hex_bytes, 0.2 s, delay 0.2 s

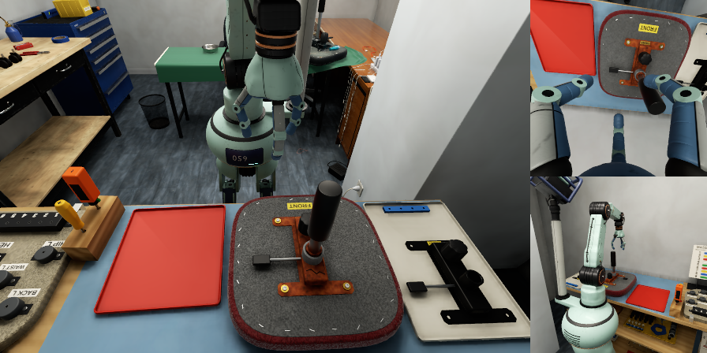R 15 268 398, -1 100 0, 93 1 -36, 81, tips 0 -49 146, 42 24 147, -42 24 147. Base. Camera 679, 1 68 73, 100 -1 0

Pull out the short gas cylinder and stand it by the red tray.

7D79FC85380B7F78706CD800800800800800800800800800800800800
